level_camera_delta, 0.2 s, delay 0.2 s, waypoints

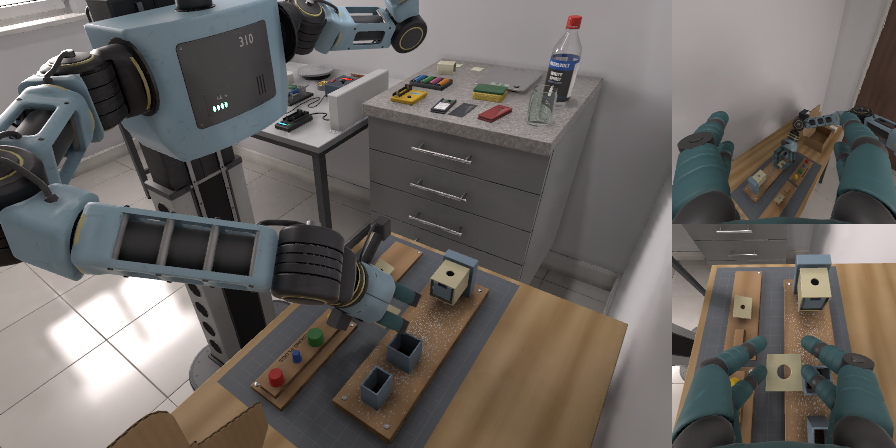R 39 446 417, 39 78 49, 79 0 -62, 34, tips 18 -25 131, 19 25 131, -19 27 131, -19 -27 131. L 49 20 721, -1 9 -100, -100 -4 1, 112, tips 19 66 131, 19 -66 131, -19 -66 131, -19 66 131. Base. Camera 534, -4 59 81, 100 7 0

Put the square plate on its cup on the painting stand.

R512503457499500501499t500500500i500500500m500494498r500505499 L500500501500500500500 B500500500
